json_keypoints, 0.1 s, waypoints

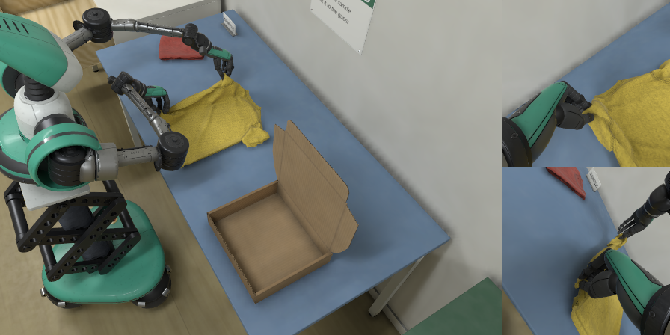R 416 103 61, 10 -20 -97, 92 39 1, 0, tips 14 38 124, 22 51 126, 3 51 126, -13 47 122, -28 49 110. L 708 113 97, 0 -22 -98, -98 18 -4, 0, tips 15 -37 125, 22 -51 126, 3 -52 126, -12 -47 121, -27 -49 109. Base. Camera 133 -1047 1194, 31 52 -80, 86 -50 1
{"right": {"points": [403.7, 127.4, 177.6, 406.5, 99.3, 60.6, 424.9, 107.1, 60.8], "thumb": [14.4, 38.5, 124.3], "index": [22.4, 51.2, 125.9], "middle": [3.1, 50.9, 125.7], "ring": [-13.0, 47.2, 121.9], "little": [-28.0, 48.9, 109.6]}, "left": {"points": [707.8, 138.8, 214.4, 698.3, 114.7, 96.8, 718.0, 111.1, 97.6], "thumb": [15.1, -37.3, 125.4], "index": [22.4, -51.4, 126.0], "middle": [3.4, -51.8, 126.1], "ring": [-12.4, -47.0, 121.2], "little": [-27.4, -49.1, 109.1]}, "base": [0.0, 0.0, 0.000]}

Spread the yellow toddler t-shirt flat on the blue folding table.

{"right": {"points": [402.5, 123.6, 177.4, 406.8, 92.4, 61.2, 425.1, 100.3, 61.5], "thumb": [16.4, 55.7, 118.1], "index": [20.1, 38.8, 120.8], "middle": [4.2, 45.7, 123.1], "little": [-27.7, 49.8, 109.6]}, "left": {"points": [708.2, 121.0, 214.5, 698.7, 100.7, 96.2, 718.3, 97.1, 97.0], "thumb": [16.7, -58.8, 117.5], "index": [19.6, -39.1, 120.9], "middle": [4.1, -46.2, 123.2], "ring": [-12.4, -47.8, 121.1]}, "base": [-0.3, 0.1, 0.001]}
